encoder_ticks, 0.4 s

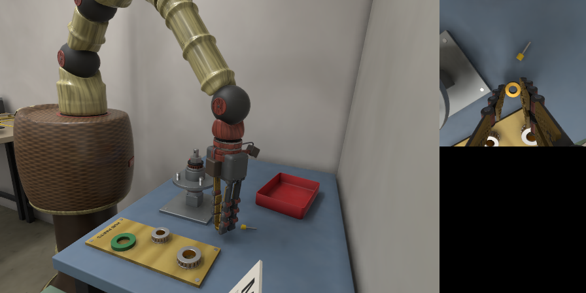R joints 39 40 28 71 0 40 103, 555 -416 40, -1 1 -100, 61 -79 -1, 28. Torso joints 288. Base. Camera 522 -939 378, 3 96 -28, 100 -2 6
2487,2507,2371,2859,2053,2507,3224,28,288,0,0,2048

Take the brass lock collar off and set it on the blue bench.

2487,2517,2375,2855,2052,2494,3224,0,288,0,0,2048
